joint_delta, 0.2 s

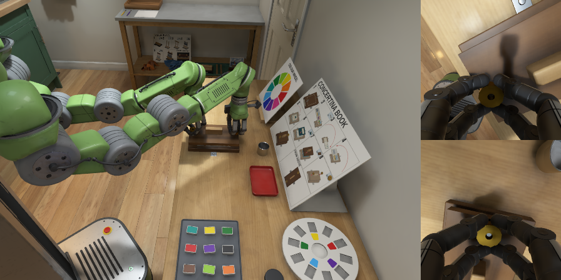R joints 0 58 32 11 44 -125 161, 703 -196 858, 1 0 -100, -46 -89 0, 2, tips 20 -10 146, 18 8 146, -18 3 145, -18 -4 145. L joints -29 37 42 36 65 -155 -155, 575 -78 858, 0 1 -100, 34 -94 -1, 4, tips 19 10 146, 18 -10 146, -18 -5 146, -18 7 146. Torso joints 560. Base. Camera 92 -712 1539, 50 54 -68, 75 -66 3

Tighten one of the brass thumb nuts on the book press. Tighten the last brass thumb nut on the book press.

R500499504499503496497498t499503498i500494497m500498498r500503498 L499497504502499500503496t499498499i500505497m500502498r500497497 B500500500
